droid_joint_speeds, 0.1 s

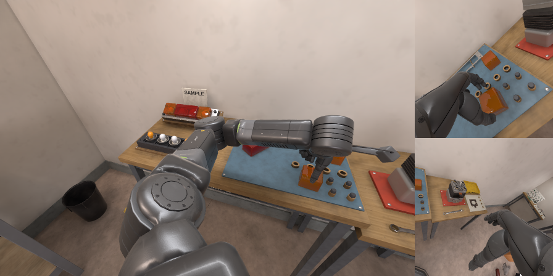R joints 122 25 -71 102 -95 107 -106, 433 -57 337, 0 0 -100, 100 0 0, 96, tips 15 -12 123, 21 106 124, 4 106 125, -13 107 122, -28 104 102. L joints 66 56 -55 120 43 -107 84, 476 308 64, 0 0 -100, -78 -63 0, 70, tips 15 -4 125, 24 -89 125, 6 -90 125, -10 -40 66, -21 -39 60. Torso joints 247. Base. Head 69 36. Camera 65 83 484, 25 76 -60, 93 -36 -8

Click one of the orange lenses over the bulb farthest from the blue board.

[0.00, 0.00, 0.00, 0.00, 0.00, 0.00, 0.00, 0.00, 0.000, 0.000, 0.000, 0.000, 0.000, 0.000, 0.000, 0.000, 0.000, 0.000, 0.000, 0.000, 0.000, 0.000, 0.000, -0.13, 0.01, -0.06, -0.02, -0.12, 0.13, 0.04, 0.28, 0.000, 0.000, 0.000, 0.000, 0.000, 0.000, 0.000, 0.000, 0.000, 0.000, 0.000, 0.000, 0.000, 0.000, 0.000, 0.000, 0.000, 0.000, 0.00, 0.00, 0.00]
